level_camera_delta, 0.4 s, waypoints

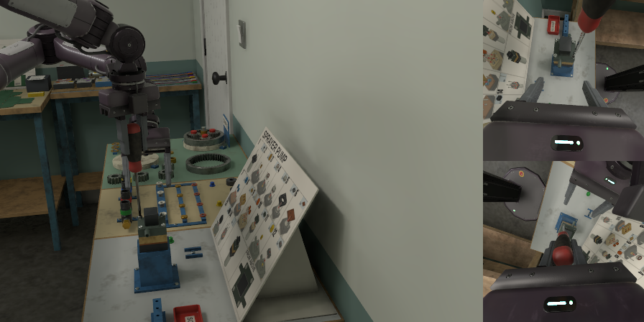R -229 347 1100, -1 100 0, 79 1 61, 29. L -222 459 1184, 9 82 -57, -99 -1 -17, 78. Base. Camera 646, -1 33 94, 100 3 0

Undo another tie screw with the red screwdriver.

R500496500500584499471 L500500500 B500500500
